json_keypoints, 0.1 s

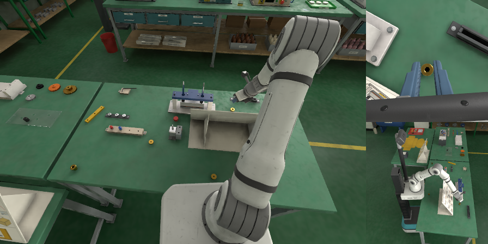R 635 -180 100, 40 19 -90, 43 -90 0, 18. Base. Head -2 53. Camera -3 147 764, 60 -2 -80, -4 -100 0
{"arm": {"points": [586.5, -202.5, 207.3, 626.6, -162.7, 99.8, 643.0, -197.2, 99.9]}, "base": [0.0, 0.0, 0.000], "head": [-0.036, 0.932]}

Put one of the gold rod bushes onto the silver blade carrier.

{"arm": {"points": [583.8, -204.4, 205.3, 624.3, -164.5, 98.0, 640.6, -199.0, 98.0]}, "base": [0.2, 0.0, 0.000], "head": [-0.034, 0.932]}
